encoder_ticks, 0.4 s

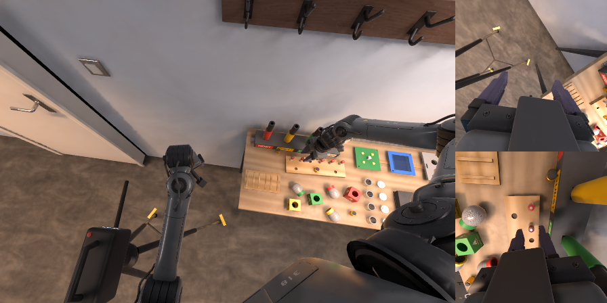R joints 10 74 -60 83 -36 -2 25, 277 -521 87, 7 13 -99, 89 -45 0, 32. L joints 15 -4 -39 90 12 -100 27, 462 -11 241, 12 0 -99, 0 -100 0, 94. Torso joints 710. Base. Camera 207 -30 967, 31 -19 -93, -53 -85 0
2162,2895,1368,2996,1639,2020,2330,32,2222,2001,1608,3075,2188,915,2351,94,710,0,0,2048

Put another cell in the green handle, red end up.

2164,2867,1363,2958,1645,2024,2311,32,2222,2001,1608,3076,2188,915,2351,94,710,0,0,2048
